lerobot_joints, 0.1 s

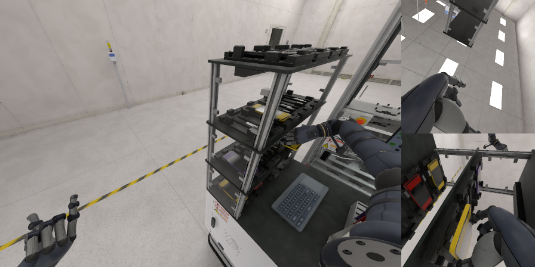R joints 43 77 -33 44 -42 92 24, 499 -619 267, 79 15 -60, -18 98 1, 47, tips 15 6 124, 16 91 126, 7 45 63, -10 43 56, -22 42 51. L joints -26 14 14 129 -24 44 -29, 405 243 351, 83 11 55, 14 91 -39, 72, tips 15 12 123, 15 -106 123, 6 -44 74, -10 -41 66, -22 -39 59. Torso joints 801. Base. Head -20 34. Camera 134 -31 681, 77 -28 -57, -34 -94 0
{"right_j1.pos": 42.6, "right_j2.pos": 77.0, "right_j3.pos": -33.2, "right_j4.pos": 44.3, "right_j5.pos": -42.3, "right_j6.pos": 91.6, "right_j7.pos": 23.9, "right_grip.pos": 49, "right_thumb_x.pos": 15.0, "right_thumb_y.pos": 6.4, "right_thumb_z.pos": 124.5, "right_index_x.pos": 16.4, "right_index_y.pos": 91.2, "right_index_z.pos": 125.5, "right_middle_x.pos": 6.5, "right_middle_y.pos": 45.0, "right_middle_z.pos": 62.6, "right_ring_x.pos": -10.0, "right_ring_y.pos": 43.1, "right_ring_z.pos": 55.9, "right_little_x.pos": -21.8, "right_little_y.pos": 41.6, "right_little_z.pos": 51.3, "left_j1.pos": -26.5, "left_j2.pos": 13.9, "left_j3.pos": 13.6, "left_j4.pos": 128.9, "left_j5.pos": -24.1, "left_j6.pos": 44.4, "left_j7.pos": -28.5, "left_grip.pos": 75, "left_thumb_x.pos": 14.6, "left_thumb_y.pos": 12.3, "left_thumb_z.pos": 122.9, "left_index_x.pos": 15.1, "left_index_y.pos": -105.7, "left_index_z.pos": 123.5, "left_middle_x.pos": 6.5, "left_middle_y.pos": -43.5, "left_middle_z.pos": 74.0, "left_ring_x.pos": -10.1, "left_ring_y.pos": -40.5, "left_ring_z.pos": 65.7, "left_little_x.pos": -21.7, "left_little_y.pos": -38.8, "left_little_z.pos": 59.3, "t1.pos": 801.0, "forward.pos": 0.0, "left.pos": 0.0, "turn_left.pos": 0.0, "pan.pos": -20.1, "tilt.pos": 34.4}

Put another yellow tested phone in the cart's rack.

{"right_j1.pos": 49.5, "right_j2.pos": 72.3, "right_j3.pos": -34.3, "right_j4.pos": 41.3, "right_j5.pos": -48.3, "right_j6.pos": 91.8, "right_j7.pos": 25.7, "right_grip.pos": 33, "right_thumb_x.pos": 15.4, "right_thumb_y.pos": 31.9, "right_thumb_z.pos": 121.7, "right_index_x.pos": 16.6, "right_index_y.pos": 66.3, "right_index_z.pos": 124.3, "right_middle_x.pos": 6.5, "right_middle_y.pos": 45.0, "right_middle_z.pos": 62.5, "right_ring_x.pos": -10.1, "right_ring_y.pos": 43.4, "right_ring_z.pos": 55.6, "right_little_x.pos": -21.2, "right_little_y.pos": 41.0, "right_little_z.pos": 51.4, "left_j1.pos": -26.6, "left_j2.pos": 13.9, "left_j3.pos": 13.7, "left_j4.pos": 128.9, "left_j5.pos": -24.1, "left_j6.pos": 44.6, "left_j7.pos": -28.5, "left_grip.pos": 74, "left_thumb_x.pos": 14.6, "left_thumb_y.pos": 12.3, "left_thumb_z.pos": 123.0, "left_index_x.pos": 15.1, "left_index_y.pos": -105.8, "left_index_z.pos": 123.5, "left_middle_x.pos": 6.5, "left_middle_y.pos": -44.3, "left_middle_z.pos": 73.3, "left_ring_x.pos": -10.1, "left_ring_y.pos": -40.2, "left_ring_z.pos": 65.3, "left_little_x.pos": -21.5, "left_little_y.pos": -38.8, "left_little_z.pos": 59.3, "t1.pos": 801.1, "forward.pos": 0.0, "left.pos": 0.0, "turn_left.pos": 0.0, "pan.pos": -20.1, "tilt.pos": 34.4}
